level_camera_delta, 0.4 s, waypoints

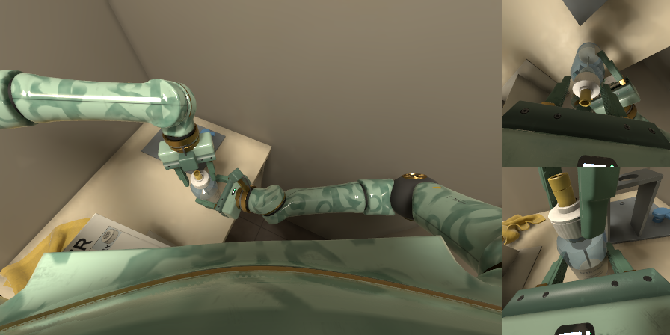R -129 524 206, -87 37 32, 35 0 94, 68. L -133 451 208, 6 97 -25, 97 0 24, 58. Base. Camera 587, 0 88 47, 100 0 0

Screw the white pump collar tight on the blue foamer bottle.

R500500500500500500494 L501498499528500507500 B500500500
